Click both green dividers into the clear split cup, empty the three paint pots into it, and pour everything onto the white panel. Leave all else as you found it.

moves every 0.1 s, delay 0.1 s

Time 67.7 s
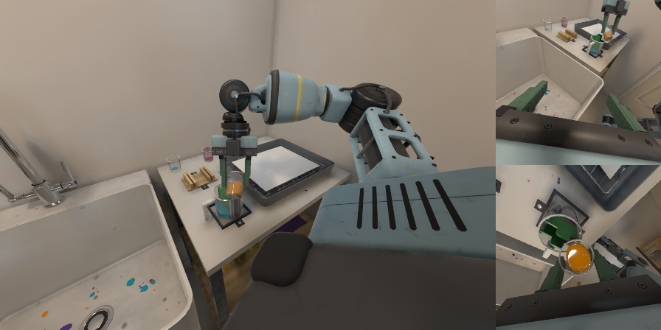C532 R491572340498594466600500494050e569527351 L424564255534549580592499462110e411598164 E442532

R500498501487500501500
R500498501487500501500
R500498501487500501500e498508503
R500498501487501501500
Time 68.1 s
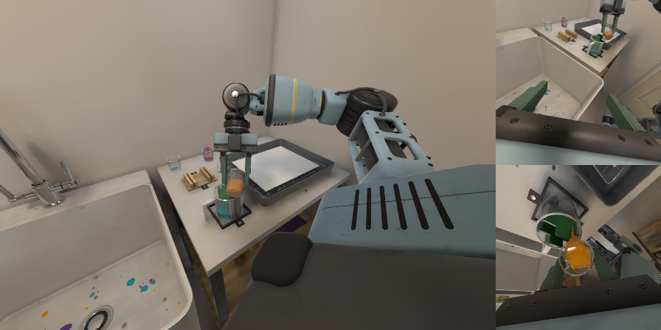C532 R491571340497587450600500494050e568528352 L424564255534549580592499462110e411598164 E442532

R500498502487500500500
R500498502488500501500
R500498502487500501500
R501498502487500501500
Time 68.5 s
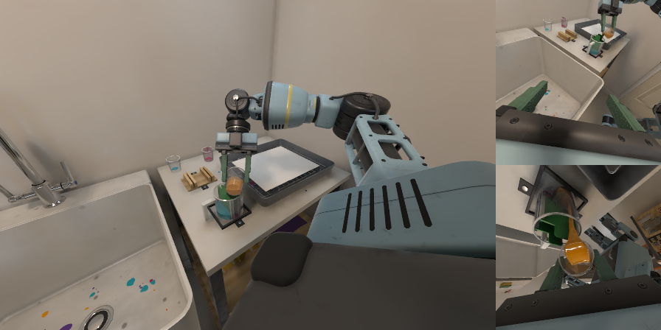C532 R491570341496576435600500494050e567531353 L424564255534549580592499462110e411598164 E442532

R500497503486500501500
R500497503485500501500
R500497503485500501500
R500497504485500501500
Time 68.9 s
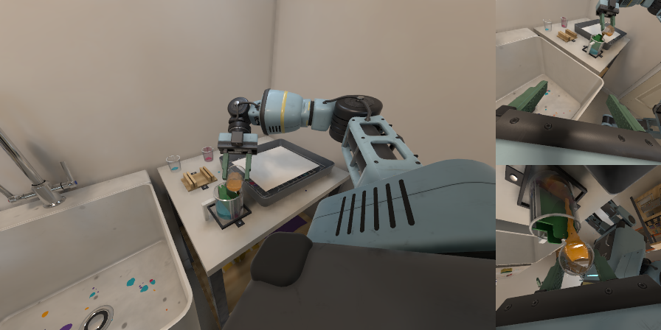C532 R491569342495560420600500494050e565532354 L424564255534549580592499462110e411598164 E442532

R500496504484500501500
R500497504483501501500
R500497504483501501500
R500498504486500501500
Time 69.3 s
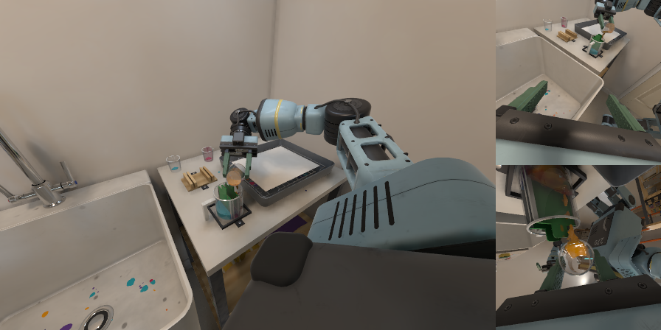C532 R491568344494536407600500493050e560535356 L424564255534549580592499462110e411598164 E442532

R500498503491500501500
R500499501495500500500
hold
hold
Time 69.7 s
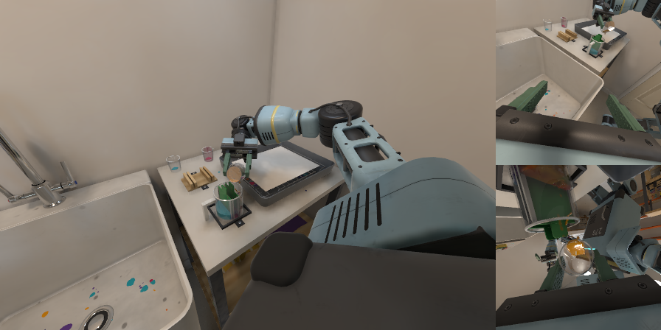C532 R491567344494527404600500493050e558536356 L424564255534549580592499462110e411598164 E442532

hold
hold
hold
hold
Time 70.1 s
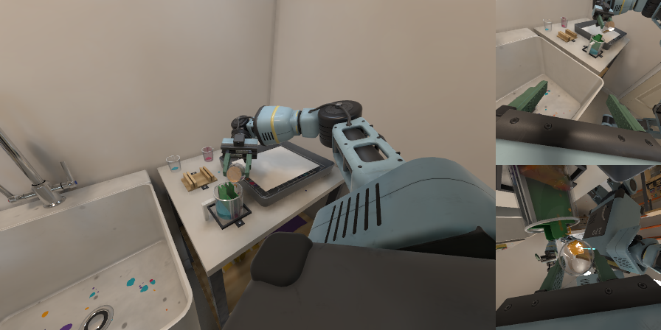C532 R491567344494527404600500493050e558536356 L424564255534549580592499462110e411598164 E442532

hold
hold
hold
hold
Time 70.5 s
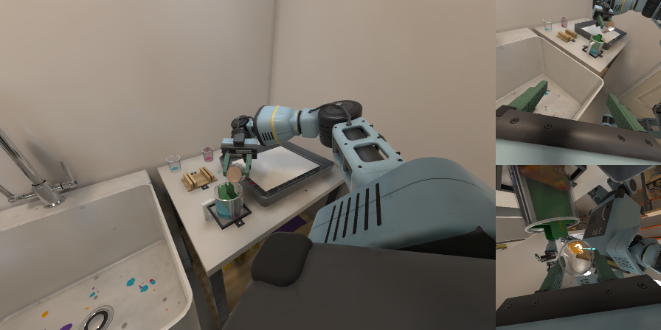C532 R491567344494527404600500493050e558536356 L424564255534549580592499462110e411598164 E442532

hold
hold
hold
hold
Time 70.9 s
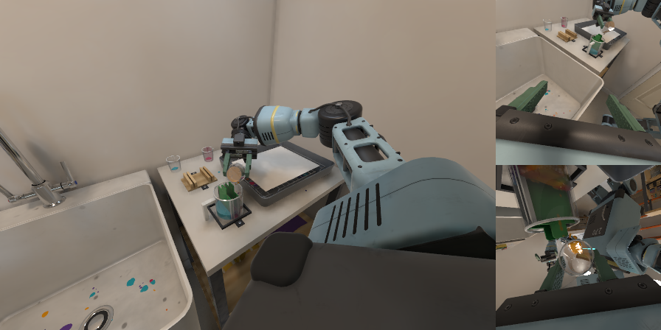C532 R491567344494527404600500493050e558536356 L424564255534549580592499462110e411598164 E442532

hold
hold
hold
hold
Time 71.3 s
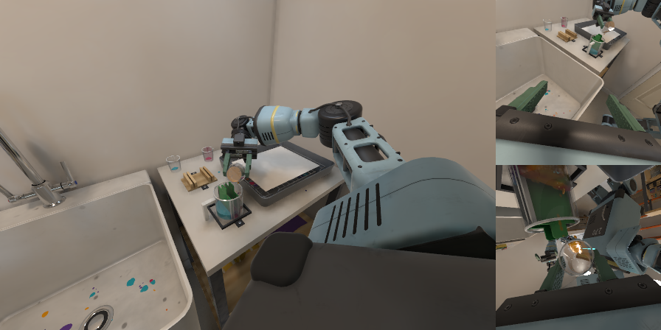C532 R491567344494527404600500493050e558536356 L424564255534549580592499462110e411598164 E442532

hold
hold
hold
hold
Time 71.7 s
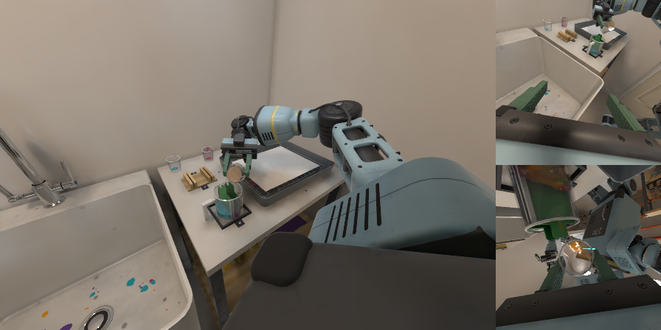C532 R491567344494527404600500493050e558536356 L424564255534549580592499462110e411598164 E442532

hold
hold
R500501499504500500500
R500502498509500499500
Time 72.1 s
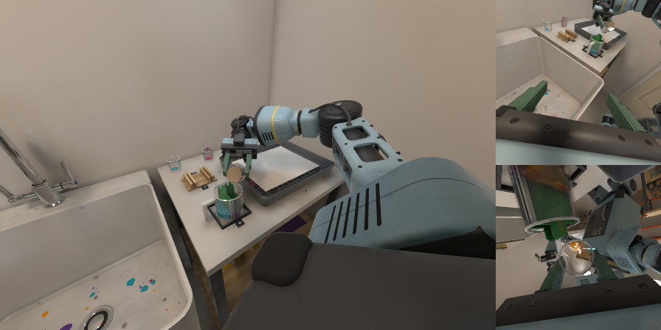C532 R491567344494529405600500493050e558536356 L424564255534549580592499462110e411598164 E442532

R500502496515500499500
R500504494521500499500e513495497
R500505493527499498500e516493495
R500506493531500498500e515492495
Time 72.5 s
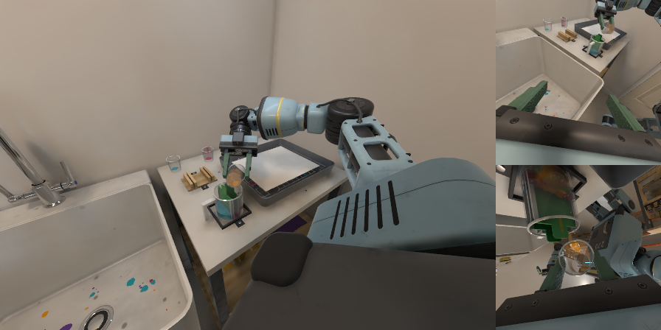C532 R491569342494551414600500494050e562534355 L424564255534549580592499462110e411598164 E442532

R500506494532500498500e513491495
R500506495533500498500
R500505496533500497500
R500505497533500497500
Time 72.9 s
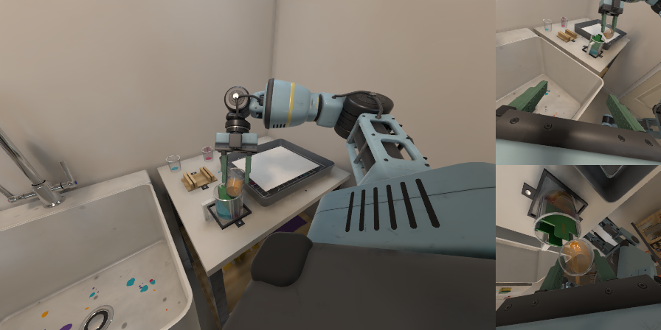C532 R491571340496585448600500494050e568530353 L424564255534549580592499462110e411598164 E442532

R500503499533499498500
R500498501532499498500
R499483508526499499500
R496472519520498500500e494481494
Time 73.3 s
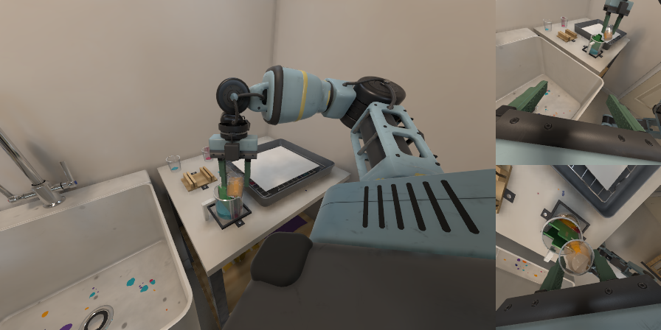C532 R491571340499600493600500494050e568523350 L424564255534549580592499462110e411598164 E442532

R493480540516495501500e494492498
R490497558513493501500e495502502
R489509566512492502500e495507504
R488513566513492502500e494508505
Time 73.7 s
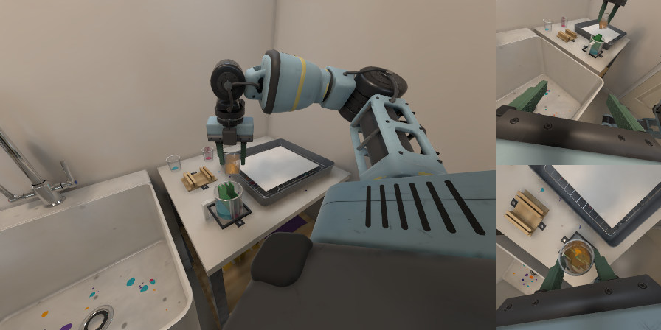C532 R488564359497599516600503502050e566518349 L424564255534549580592499462110e411598164 E442532

R488513565514492502500
R488513566514491503500
R488514567514491503500
R489514567513492503500
